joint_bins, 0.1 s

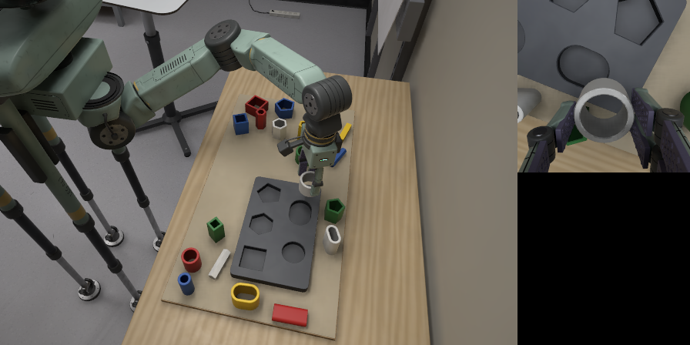R joints -37 112 80 84 69 102 108, 756 -79 126, 0 1 -100, -36 93 1, 50. Torso joints 588. Base. Camera 724 -618 820, -10 61 -79, 98 17 0

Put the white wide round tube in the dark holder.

138 129 130 126 128 127 121 86 128 128 128 128
